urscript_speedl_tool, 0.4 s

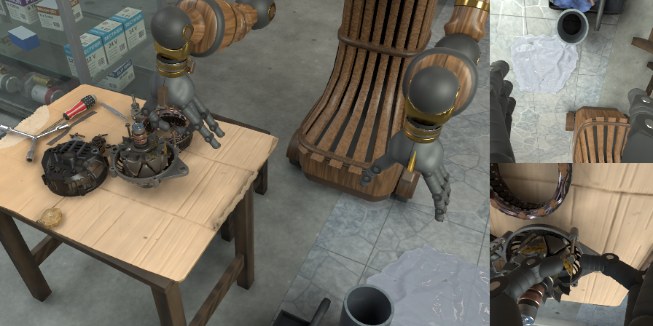R -165 637 792, -10 99 -6, 96 8 -26, 15, tips 0 -17 129, 23 98 133, 0 16 131, -23 103 129. L 288 665 631, 0 100 0, -88 0 48, 126, tips 0 76 145, 23 -74 147, 0 -74 147, -23 -74 147. Camera 1242, -1 68 74, 100 2 0

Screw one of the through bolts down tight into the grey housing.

speedl(in_tool([0.003, 0.000, 0.000, 0.00, 0.00, -1.91]), a=5) # right
rq_move(223) # right
set_thumb([0.000, 0.000, 0.000]) # right
set_index([0.000, 0.001, 0.000]) # right
set_middle([0.000, 0.000, 0.000]) # right
set_ring([0.000, 0.000, 0.000]) # right
speedl(in_tool([0.000, 0.000, 0.000, 0.00, 0.00, 0.00]), a=5) # left
rq_move(0) # left
set_thumb([0.000, 0.000, 0.000]) # left
set_index([0.000, 0.000, 0.000]) # left
set_middle([0.000, 0.000, 0.000]) # left
set_ring([0.000, 0.000, 0.000]) # left
